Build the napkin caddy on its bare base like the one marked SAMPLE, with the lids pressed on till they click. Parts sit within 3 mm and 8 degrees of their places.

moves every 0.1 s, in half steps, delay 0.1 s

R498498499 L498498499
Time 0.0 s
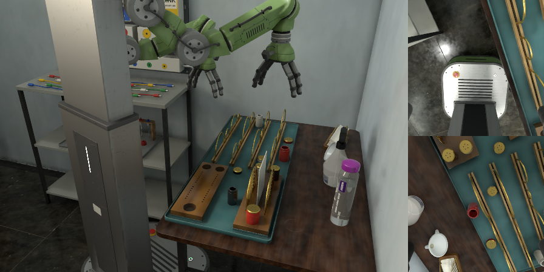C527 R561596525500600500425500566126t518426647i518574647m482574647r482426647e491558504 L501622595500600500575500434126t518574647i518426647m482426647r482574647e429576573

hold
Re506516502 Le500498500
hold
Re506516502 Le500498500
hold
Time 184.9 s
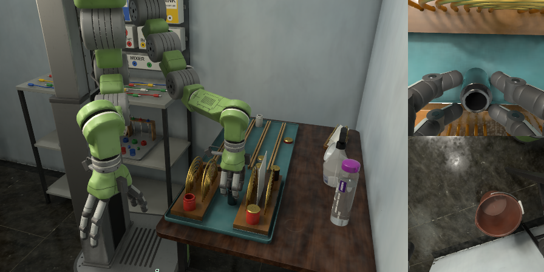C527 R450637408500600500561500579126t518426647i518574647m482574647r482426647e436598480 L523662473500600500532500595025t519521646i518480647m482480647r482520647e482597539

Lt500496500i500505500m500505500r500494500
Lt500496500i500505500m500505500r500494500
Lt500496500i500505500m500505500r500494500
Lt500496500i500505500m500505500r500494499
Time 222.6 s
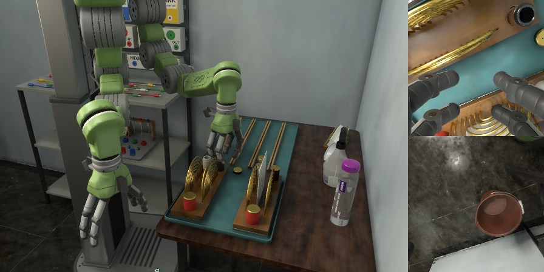C527 R450637408500600500561500579126t518426647i518574647m482574647r482426647e436598480 L520640491499600499570501571032t518524647i518476646m482476647r482524646e477597552

L561526583502480499500
L562528581502480501500
L562532581500480500500
L560534580501480498500
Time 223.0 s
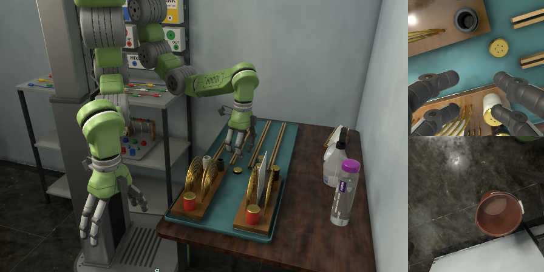C527 R450637408500600500561500579126t518426647i518574647m482574647r482426647e436598480 L534646509499600499559501581032t518524647i518476646m482476647r482524646e481602562

L560536578501480498500
L560540578502478499500
L558542578501478498500
L554544572500480500500
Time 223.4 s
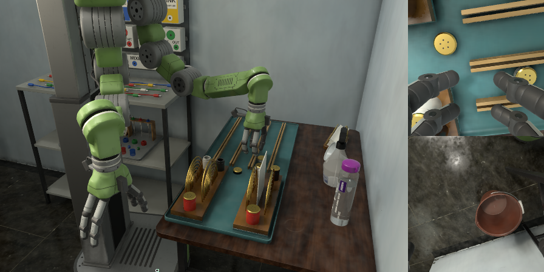C527 R450637408500600500561500579126t518426647i518574647m482574647r482426647e436598480 L547654526500600500545500589032t518524647i518476646m482476647r482524646e485605569

L541546558500484500500
L530542540501488498500
L515526521
L504506507501498498500
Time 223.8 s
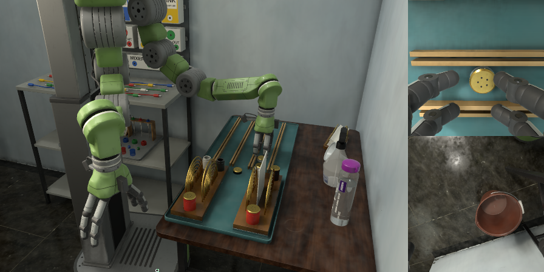C527 R450637408500600500561500579126t518426647i518574647m482574647r482426647e436598480 L557665538499600500533501594032t518524647i518476646m482476647r482524646e489607573

hold
hold
L497504503
L497512503
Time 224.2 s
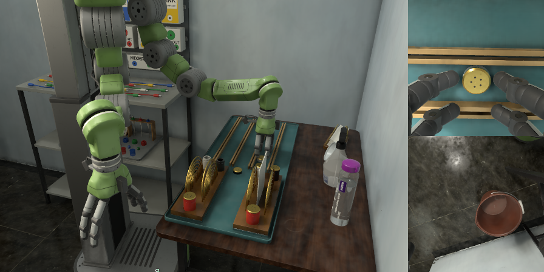C527 R450637408500600500561500579126t518426647i518574647m482574647r482426647e436598480 L558665539500600500532500595032t518524647i518476646m482476647r482524646e489608574

L498518501
L498520501
L499520502
L499514502
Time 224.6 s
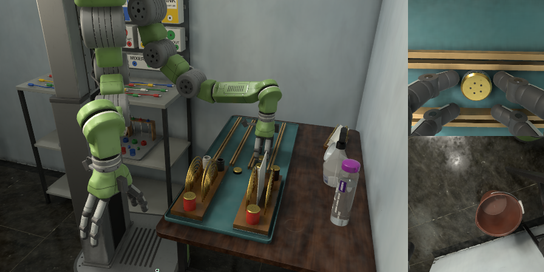C527 R450637408500600500561500579126t518426647i518574647m482574647r482426647e436598480 L557669539500600500533500595032t518524647i518476646m482476647r482524646e488609574

L498508501
L498502501
hold
hold
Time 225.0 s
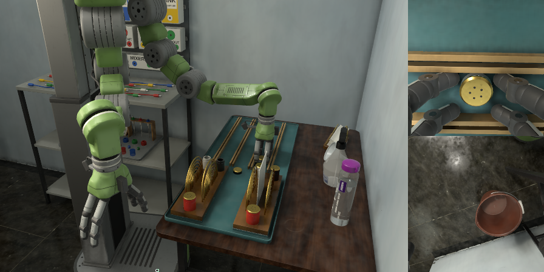C527 R450637408500600500561500579126t518426647i518574647m482574647r482426647e436598480 L557671539500600500532500595032t518524647i518476646m482476646r482524646e488609574

Lt500494500i500505500m500505500r500495500
hold
hold
Lt500494499i500505500m500505500r500495500
Lt500493499i500505500m500505500r500495500
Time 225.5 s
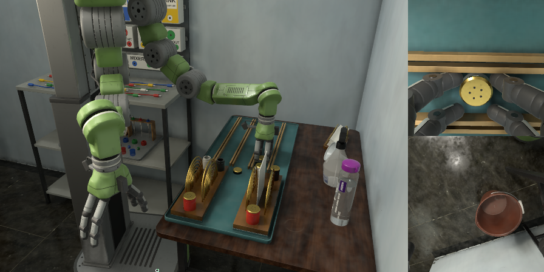C527 R450637408500600500561500579126t518426647i518574647m482574647r482426647e436598480 L557671539500600500532500595025t518520647i518480647m482481646r482519646e488609574

Li500505500
Lt500495500i500505500m500505500r500495500
Lt500496500i500506500m500505500r500495500
Lt500501500m500500499
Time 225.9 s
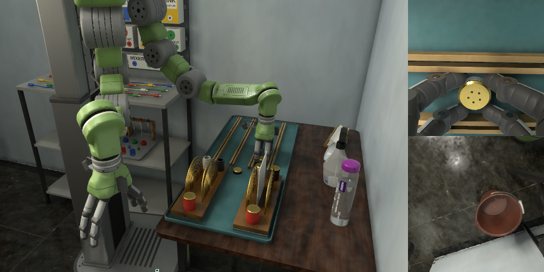C527 R450637408500600500561500579126t518426647i518574647m482574647r482426647e436598480 L557671539500600500532500595016t518514647i518482647m482485647r482514646e489609574

Li500504499m500499499r500495500
Li500502499m500499500r500495500
Lr500495500
Lt500496499i500507498m500504499r500496498
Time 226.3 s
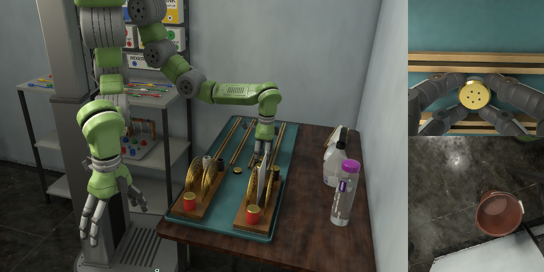C527 R450637408500600500561500579126t518426647i518574647m482574647r482426647e436598480 L557671539500600500532500595016t518515647i518483647m482484647r482510647e489609574

Lt500493497i500513495m500510496r500492495
Lt500491497i500515494m500512495r500489494
Lt500493497
L499488504m500508497
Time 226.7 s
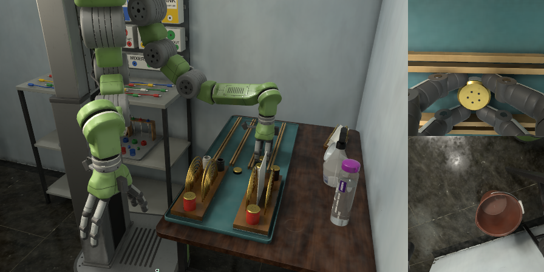C527 R450637408500600500561500579126t518426647i518574647m482574647r482426647e436598480 L557671539500600500532500595012t519512646i518485646m482488645r482508645e489609574

L497468503i500513496
L487452496t500496499i500509497m500504499r500495498
L469448487
L447452476i500511496m500506497r500493497
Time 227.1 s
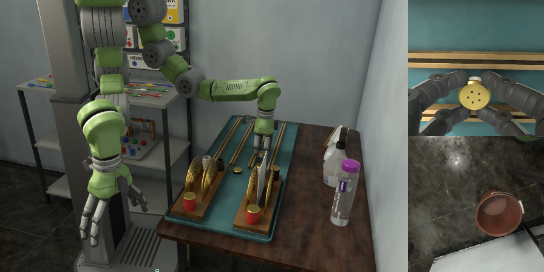C527 R450637408500600500561500579126t518426647i518574647m482574647r482426647e436598480 L555664539500600500532500595012t519512646i518485646m482487646r482509646e488608574

L429454466t499494498i500512496m500508497r500491497
L416456460t499494497i500513495m500509496r500490496
L410460459m500508497
L410466459
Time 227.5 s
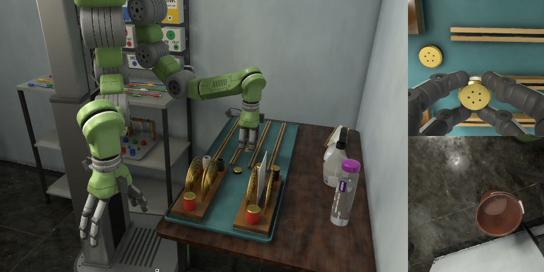C527 R450637408500600500561500579126t518426647i518574647m482574647r482426647e436598480 L540654531501600500532500595011t519512646i518486646m482488645r482509646e479609573

L409472456
L409482456
L409492456
L423506465
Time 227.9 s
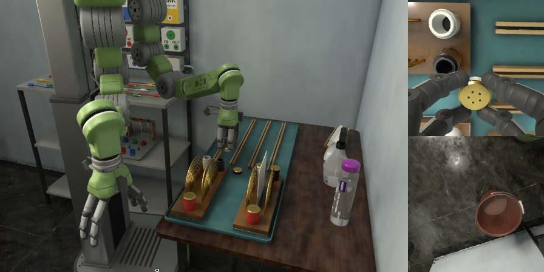C527 R450637408500600500561500579126t518426647i518574647m482574647r482426647e436598480 L520649521501600500532500595011t519512646i518486646m482488645r482509646e469610573

L448526478
L470528487t500495498i500510496m500506497r500492496
L488514497t500496498i500509497m500505498r500494497
L498502501t500496499
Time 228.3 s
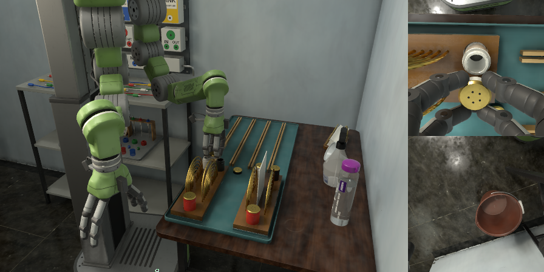C527 R450637408500600500561500579126t518426647i518574647m482574647r482426647e436598480 L510654516500600500532500595011t519512646i518486646m482488645r482509646e464613574

hold
hold
L495500503503500511500
L490500505508500523500
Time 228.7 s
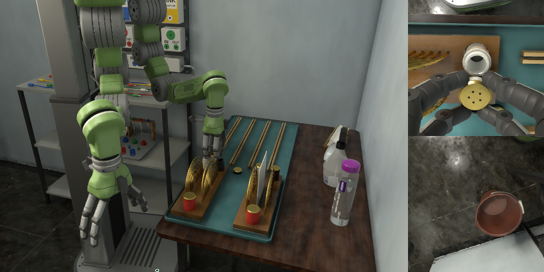C527 R450637408500600500561500579126t518426647i518574647m482574647r482426647e436598480 L510654516499600500532500595011t519513646i518486646m482488645r482509646e464613574

L489500507510500528500
L489500507510500530500
L493500504509500528500
L494502505509500526500
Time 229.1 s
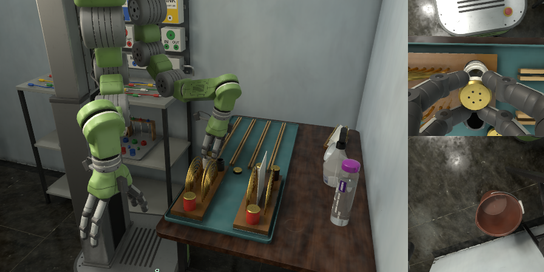C527 R450637408500600500561500579126t518426647i518574647m482574647r482426647e436598480 L507654517478597508532500595011t519513646i518486646m482488645r482509646e469607570

L497502503506500516500
L497502503
L498504501
L498506501
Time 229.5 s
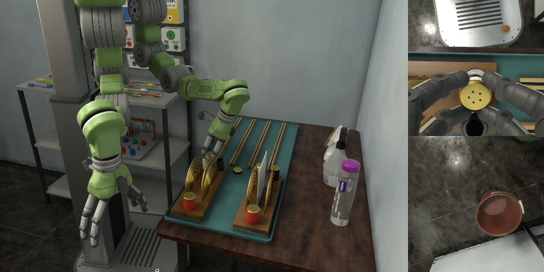C527 R450637408500600500561500579126t518426647i518574647m482574647r482426647e436598480 L506655517468594511532500595011t519513646i518486646m482488645r482509646e474601567

Le497478503
L497502503
L494500505
L490500505
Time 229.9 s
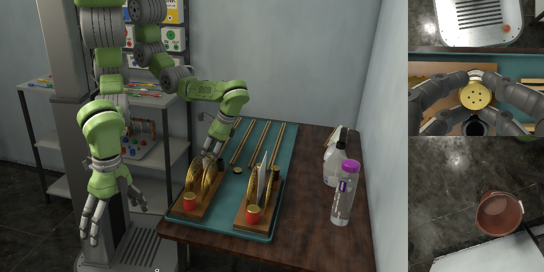C527 R450637408500600500561500579126t518426647i518574647m482574647r482426647e436598480 L506656517468594511532500595011t519513646i518486646m482488645r482509646e473602567

L490500505
L493500504499500498500
L493500504497500489500
L493500504494500479500
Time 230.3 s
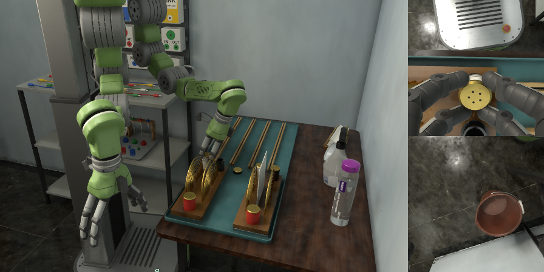C527 R450637408500600500561500579126t518426647i518574647m482574647r482426647e436598480 L505656518470595510532500595011t519513646i518486646m482488645r482509646e472603568

L491500503491500474500
L491500503490500472500
L493502504490500472500
L494504505489500474500
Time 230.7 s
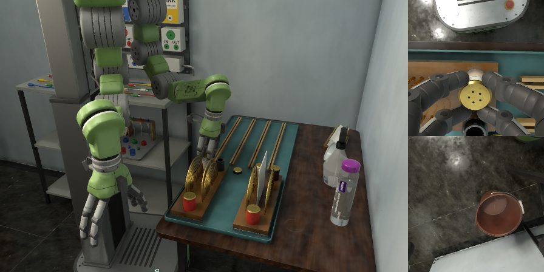C527 R450637408500600500561500579126t518426647i518574647m482574647r482426647e436598480 L504656518490599504532500595011t519513646i518486646m482488645r482509646e464610574

L497504503494500484500
L499502502498500493500
hold
hold
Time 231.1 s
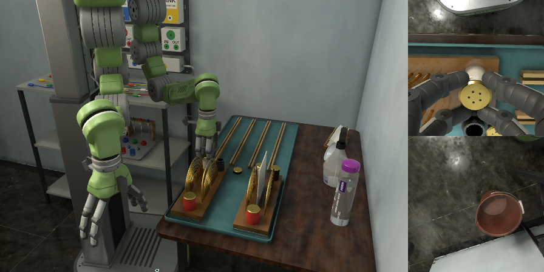C527 R450637408500600500561500579126t518426647i518574647m482574647r482426647e436598480 L504657518500600500532500595011t519513646i518486646m482488645r482509646e459615578

L499500502
L499500502
Lm500504499
Lt499499499i500505498m500501500r500498499
Lt499505500i500498500m500495501r500506501
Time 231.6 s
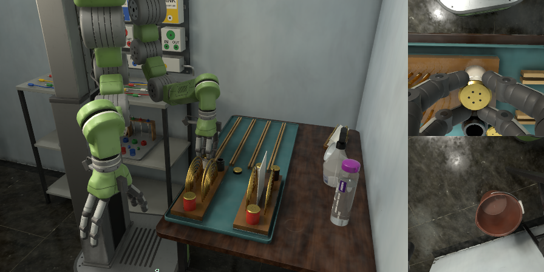C527 R450637408500600500561500579126t518426647i518574647m482574647r482426647e436598480 L504657518500600500532500595011t519513646i518486646m482488645r482509646e460615578

Lt500509500i500493500m500491501r500512501
Lt500508500i500492500m500490501r500512501
Li500493500r500510500
Li500497500m500497500r500504500
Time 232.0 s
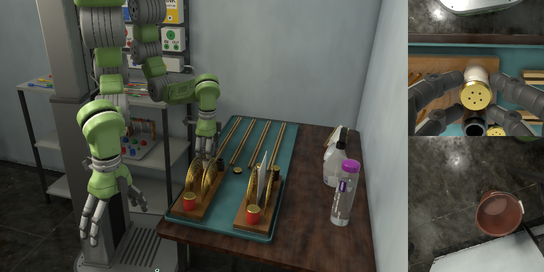C527 R450637408500600500561500579126t518426647i518574647m482574647r482426647e436598480 L504657518500600500532500595026t519521646i518479646m482479646r482520647e460615578

Lr500501500
L499496502
L498484501
L494474500
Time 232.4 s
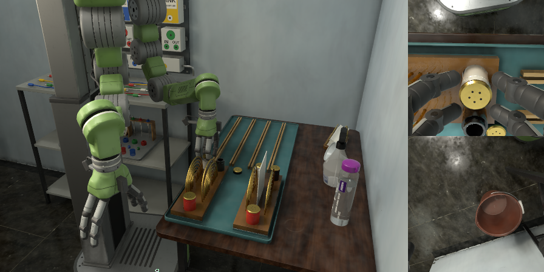C527 R450637408500600500561500579126t518426647i518574647m482574647r482426647e436598480 L504657518500600500532500595029t519522646i518477646m482478646r482522647e460615578

L482478505
L469490512
L474498509
hold
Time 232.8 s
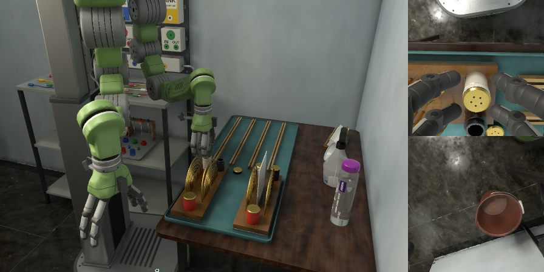C527 R450637408500600500561500579126t518426647i518574647m482574647r482426647e436598480 L499653519500600500532500595029t519522646i518477646m482478646r482522647e458614580

L499498502
hold
L499500502t500498500i500502500m500502500r500497500
Lt500496500i500505500m500504500r500495500
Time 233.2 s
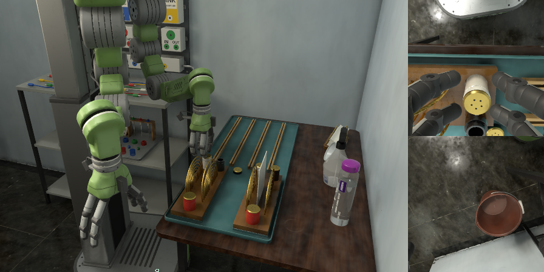C527 R450637408500600500561500579126t518426647i518574647m482574647r482426647e436598480 L499653519500600500532500595029t519522646i518477646m482478646r482522647e457614580

Lm500504500r500495500
Lt500496500i500505500m500504500r500495500
Lt500496500i500505500m500504500r500495500
Lt500496500i500505500m500504500r500495500
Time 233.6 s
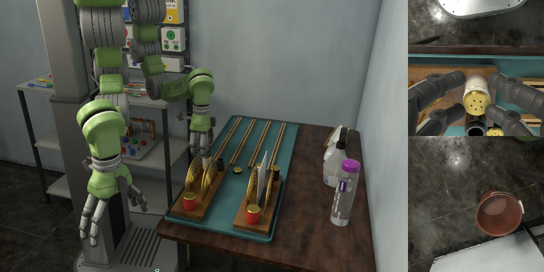C527 R450637408500600500561500579126t518426647i518574647m482574647r482426647e436598480 L499653519500600500532500595019t519517646i518483646m482482646r482517647e457614580

Lt500496500i500505500m500504500r500495500
Lt500496500i500505500m500504500r500495500
Lt500496500i500505500m500504500r500495500
Lt500496500i500505500m500504500r500495500
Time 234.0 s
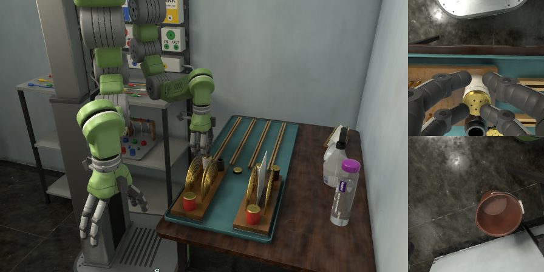C527 R450637408500600500561500579126t518426647i518574647m482574647r482426647e436598480 L499653519500600500532500595008t519512646i518488647m482487646r482511647e457614580

Lt500496500i500505500m500504500r500495500
Lt500496500i500505500m500504500r500495500
Lt500496500i500504500m500505500
Lt500496500m500505500
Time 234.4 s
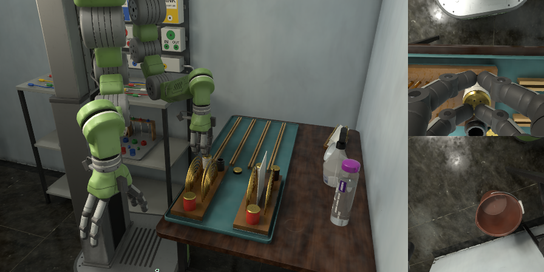C527 R450637408500600500561500579126t518426647i518574647m482574647r482426647e436598480 L499653519500600500532500595000t519508646i518493647m482491647r482506647e457614580

L499500502t500499500i500503499m500502499r500497499
L499508502t500496498i500508497m500506497r500493497
L499516502t500496498
L498520501m500506498
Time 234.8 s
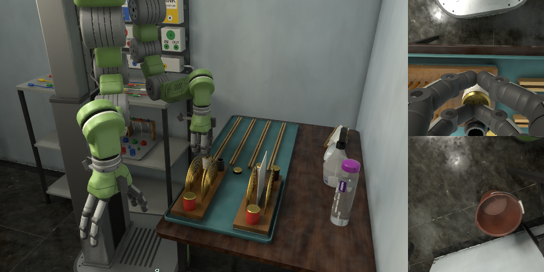C527 R450637408500600500561500579126t518426647i518574647m482574647r482426647e436598480 L499654519500600500532500595000t519507647i518494647m482492646r482505646e457614580

L497528503
L497532503
L498538506t500497499m500505499
Li500506497r500494499
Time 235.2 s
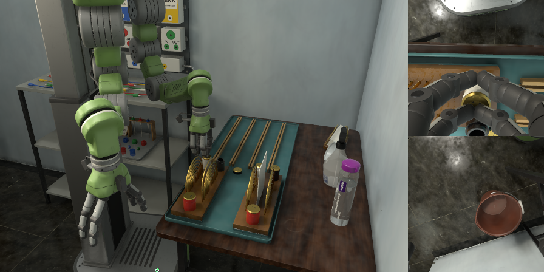C527 R449637409500600500561500579126t518426647i518574647m482574647r482426647e436598480 L499655519502600498532501595000t519507647i518495647m482493645r482505645e457615580

L500538506t500497498
hold
Lm500504500r500494500
L498532506t500497499i500505498m500503500r500495500
L498516506t500502500i500499499m500498501r500501501
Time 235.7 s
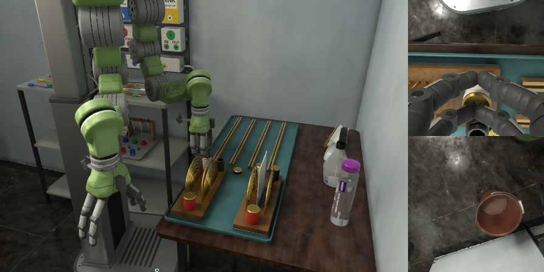C527 R449637409500600500561500579126t518426647i518574647m482574647r482426647e436598480 L499655519503600498532501595000t519507646i518495647m482493645r482506645e457616581

L501498504t500511500i500488500m500489502r500512502
L501486504t500517500i500481500m500482502r500519502
L499478502501502502500i500482500m500482501r500520501
L501474502499516502500m500489500r500511500
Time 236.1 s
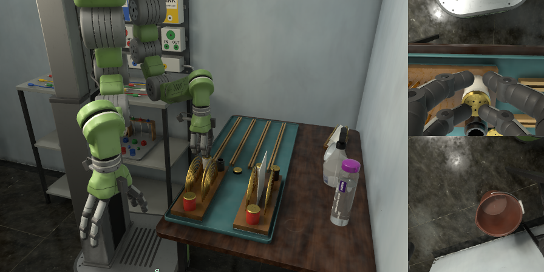C527 R450638408500600500561500579126t518426647i518574647m482574647r482426647e436598480 L499654519500600500532500595014t519517646i518487646m482485646r482514646e457614580

L505476504500530500500i500495500m500496500
L512482503500536500500
L516488501500538500500
L519492499500538500500t500499500i500501500m500501500r500499500
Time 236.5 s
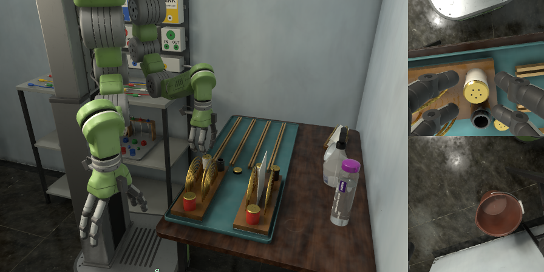C527 R450637408500600500561500579126t518426647i518574647m482574647r482426647e436598480 L501649520500600500549500587033t519525646i518476646m482475647r482525646e458611579

L521494500500536500500
L522496502500536500500
L520498502500538500500
L520498502501538498500
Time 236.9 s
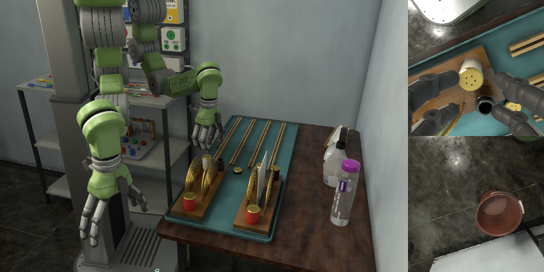C527 R450637408500600500561500579126t518426647i518574647m482574647r482426647e436598480 L506648519499600500572500570032t519524646i518476646m482476647r482524646e461608577

L520500502499536498500
L521502500498536499500
L523502501500536500500
L521502500500536500500
